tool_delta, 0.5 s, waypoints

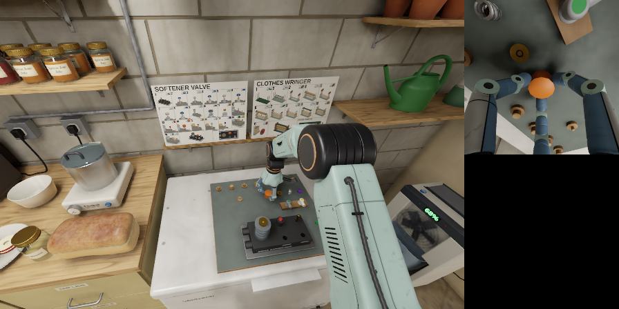R 169 670 543, 0 100 0, -78 0 -62, 34, tips 0 -25 146, 22 12 146, -21 12 146. Base. Camera 704, 0 63 78, 100 0 0

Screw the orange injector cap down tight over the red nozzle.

R536525454500500491486t500504499i494497498m506496498 B500500500
